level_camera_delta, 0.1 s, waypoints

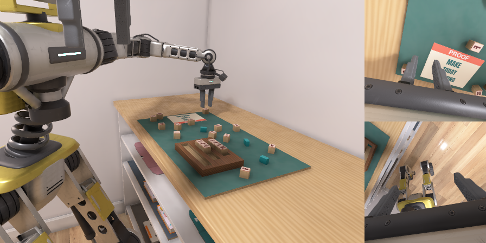R -110 4 360, 0 100 0, -26 0 -97, 110. L 113 292 1065, 0 100 0, -87 0 -50, 30. Base. Camera 365, 1 33 94, 100 -2 0

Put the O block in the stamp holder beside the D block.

R499500500 L507510562501500500501 B500500500
